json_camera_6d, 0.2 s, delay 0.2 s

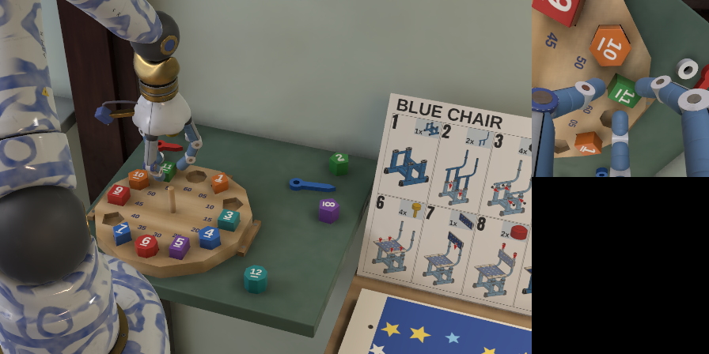R -166 -22 1460, -1 75 67, 33 -63 70, 34, tips 0 -25 146, 22 12 147, -22 12 147. Base. Camera 935, 0 -79 -62
{"arm": {"position": [-0.166, -0.022, 1.460], "rotation": [-0.942, -0.229, 0.243, 0.334, -0.626, 0.704], "gripper": 0.034, "thumb": [0.000, -0.025, 0.146], "index": [0.022, 0.012, 0.147], "middle": [-0.022, 0.012, 0.147]}, "base": [0.000, 0.000, 0.000]}

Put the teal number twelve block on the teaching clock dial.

{"arm": {"position": [-0.127, -0.032, 1.375], "rotation": [-0.953, -0.203, 0.226, 0.303, -0.620, 0.724], "gripper": 0.042, "thumb": [0.000, -0.029, 0.146], "index": [0.025, 0.014, 0.147], "middle": [-0.025, 0.015, 0.147]}, "base": [0.000, 0.000, 0.000]}
